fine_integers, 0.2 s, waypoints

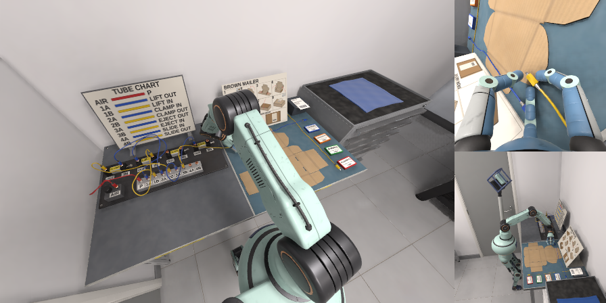R 540 -95 21, -11 -74 -67, 10 66 -74, 26, tips 0 -22 147, 18 9 146, -19 11 146. Base. Head -20 53. Camera 38 185 709, 56 -21 -80, -34 -94 0
53975,-9531,2084,-2047,-28042,12523,2646,0,-2188,14673,1790,853,14560,-1893,1118,14627,0,0,0,-3503,9262

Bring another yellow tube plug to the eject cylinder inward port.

53975,-9531,1684,-2028,-28057,12518,612,0,-1088,14673,879,486,14643,-994,570,14713,16,-56,-1,-3431,9260
